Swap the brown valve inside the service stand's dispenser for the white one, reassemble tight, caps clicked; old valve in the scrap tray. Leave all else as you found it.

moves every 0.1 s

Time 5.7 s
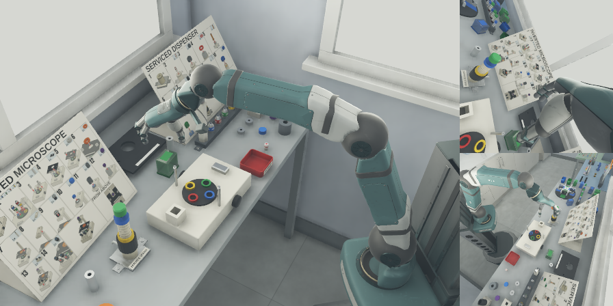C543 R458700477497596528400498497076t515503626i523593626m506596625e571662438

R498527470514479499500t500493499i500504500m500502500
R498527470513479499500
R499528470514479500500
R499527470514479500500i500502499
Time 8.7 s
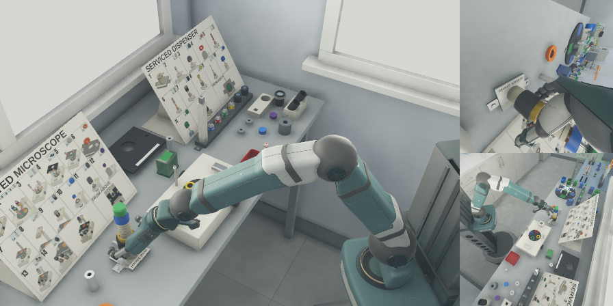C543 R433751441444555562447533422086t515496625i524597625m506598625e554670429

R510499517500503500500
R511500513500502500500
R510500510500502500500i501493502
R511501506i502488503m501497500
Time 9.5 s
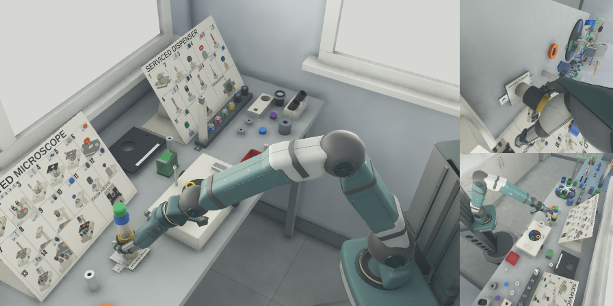C543 R438750446445555564443531424096t515496625i521614620m503609624e558667431

R518501493i503466507m504481501
R523500494501497497500i503464506m504478501
R521501497i501468503m504476500
R510502490501497499500i499482500m502480500
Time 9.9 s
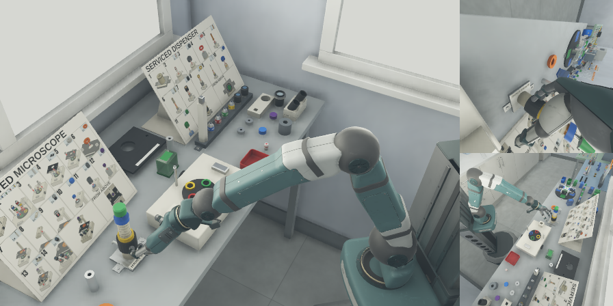C543 R446750441444555562446532422074t515496625i525577627m508594625e564664429

R496502479501495499500i500510500m500484500
R468500486i499519500m499502501
R448500504500500500500i499519499m498511501
R469501522500504500500m498512501
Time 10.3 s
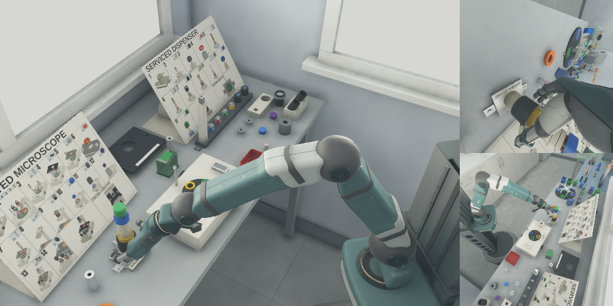C543 R432751439443555561448534421082t515496625i524594626m507592626e555669429

R505500530500505500500i500504499
R526497517m500503500
R531500501
R534501500i501488503
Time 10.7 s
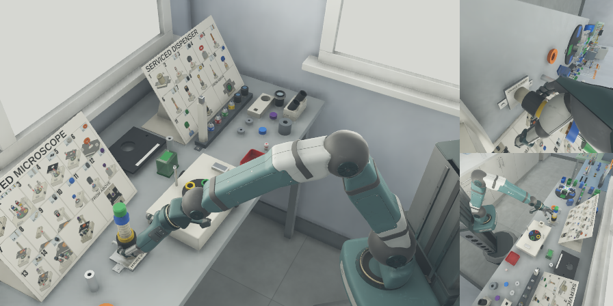C543 R441750443445555563445533423094t515496625i524604624m505607624e560666430

R531501505i501487503m502490501
R512502493500498499500i500493501m502486501
R491501478500496499500i499500500m501485501
R464501486i500503499m500496500
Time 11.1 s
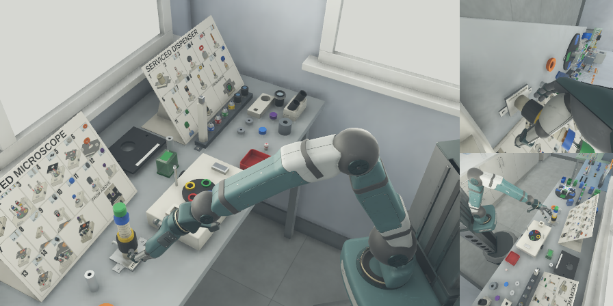C543 R443750438443555561448533421083t515496625i524595626m507593625e563664429

R449500503m499502500
R470501519500503500500i500502500m499504500
R505500525500504500500
R526498513
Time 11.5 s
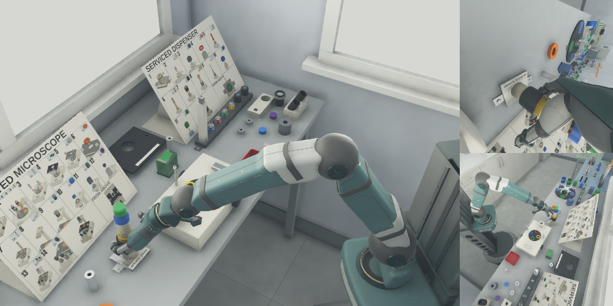C543 R435750445445555563445533423092t515496625i523607623m506599625e555669430

R531500499
R534500500500500500500i501488503
R531500505i501487503m502490502
R513501493500498499500m502487502
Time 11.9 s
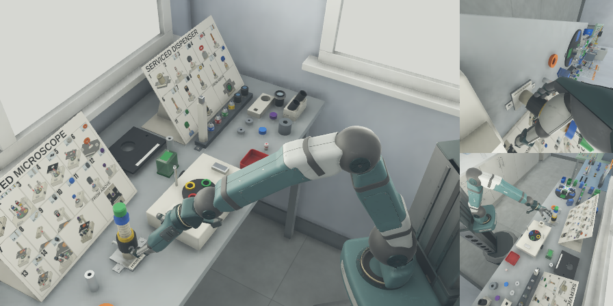C543 R447750443445555562446533423088t515496625i524595626m507603625e564664430

R491502478500496499500i500499500m501486502
R464502485i500503499m500495500
R449500502m499501499
R470501520500503500500m499504500
